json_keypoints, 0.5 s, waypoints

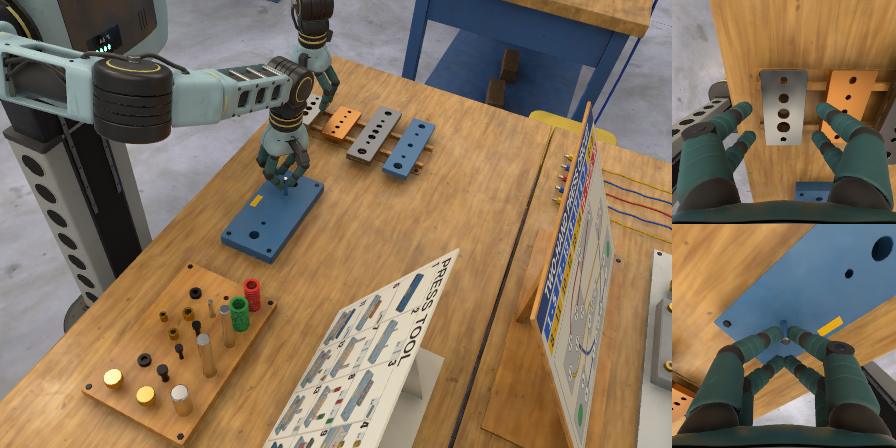R 404 59 56, -4 -1 -100, -61 -79 4, 3, tips 19 -9 131, 19 11 131, -19 6 130, -19 -6 130. L 333 315 67, 0 0 -100, 100 0 0, 66, tips 19 41 131, 19 -41 132, -19 -41 132, -19 41 131. Camera 791 -629 803, -24 62 -74, 90 43 7
{"right": {"points": [409.2, 60.9, 175.5, 411.2, 68.4, 55.2, 397.0, 49.8, 56.0], "thumb": [18.6, -9.1, 131.1], "index": [18.6, 10.6, 131.4], "middle": [-18.6, 6.2, 130.1], "ring": [-18.6, -6.2, 130.0]}, "left": {"points": [332.8, 314.7, 186.9, 375.9, 315.1, 66.9, 289.9, 315.0, 66.8], "thumb": [18.6, 41.0, 131.2], "index": [18.6, -41.2, 131.5], "middle": [-18.6, -41.2, 131.5], "ring": [-18.6, 41.0, 131.2]}}

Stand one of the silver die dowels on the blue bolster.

{"right": {"points": [409.1, 60.8, 177.5, 415.8, 74.4, 56.9, 392.4, 43.7, 58.3], "thumb": [18.6, -17.9, 131.2], "index": [18.6, 19.2, 131.6], "middle": [-18.6, 15.8, 131.2], "ring": [-18.6, -15.8, 131.2]}, "left": {"points": [332.8, 314.8, 186.8, 376.0, 315.2, 66.8, 289.7, 315.1, 66.8], "thumb": [18.6, 41.7, 131.4], "index": [18.6, -41.5, 131.5], "middle": [-18.6, -41.5, 131.5], "ring": [-18.6, 41.3, 131.5]}}
